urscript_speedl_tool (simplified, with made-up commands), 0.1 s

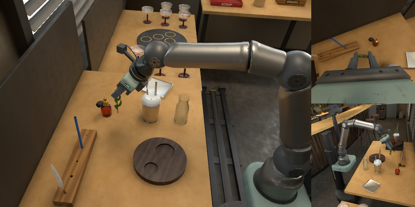R -103 567 683, -56 80 20, 35 1 94, 30. Base. Camera 1653, 3 67 74, 100 -4 0

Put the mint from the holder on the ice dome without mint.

speedl(in_tool([-0.067, 0.160, -0.159, -0.34, 0.04, 0.51]), a=5)
rq_move(187)
set_base([0.000, 0.000, 0.00])
